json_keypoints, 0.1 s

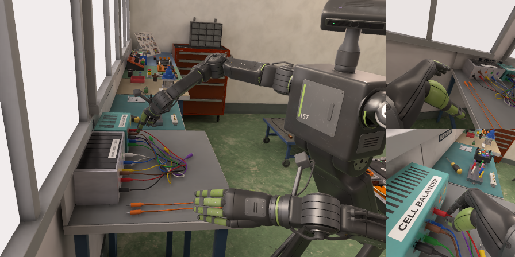R 510 -575 83, 42 -15 -89, -33 -94 0, 0, tips 14 40 124, 16 55 126, 7 45 64, -10 42 57, -22 41 52. L 526 161 191, -2 -85 -53, -96 17 -23, 96, tips 15 12 123, 21 -106 124, 4 -106 125, -13 -107 122, -28 -104 102. Base. Camera 872 684 602, -42 -83 -36, -90 42 6
{"right": {"points": [459.1, -556.8, 189.8, 513.3, -565.9, 82.7, 506.6, -584.8, 82.7], "thumb": [14.1, 39.5, 123.8], "index": [16.1, 55.2, 125.8], "middle": [6.8, 44.7, 63.9], "ring": [-10.3, 42.1, 56.7], "little": [-21.7, 41.5, 51.7]}, "left": {"points": [528.0, 262.5, 254.9, 470.4, 170.5, 177.5, 581.5, 151.2, 204.7], "thumb": [15.0, 12.0, 123.1], "index": [21.1, -105.7, 124.2], "middle": [4.0, -106.2, 125.3], "ring": [-12.6, -106.9, 121.5], "little": [-28.2, -104.4, 102.2]}, "base": [0.0, 0.0, 0.000]}

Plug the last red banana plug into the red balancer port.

{"right": {"points": [456.2, -554.8, 204.9, 510.0, -560.7, 97.1, 503.0, -582.6, 97.3], "thumb": [15.1, 31.5, 124.8], "index": [15.1, 62.2, 125.8], "middle": [5.8, 43.7, 69.9], "ring": [-10.3, 40.0, 65.7], "little": [-21.7, 40.5, 56.7]}, "left": {"points": [529.4, 262.0, 254.3, 471.7, 170.1, 176.9, 582.8, 150.7, 204.0]}, "base": [0.4, -0.1, 0.001]}
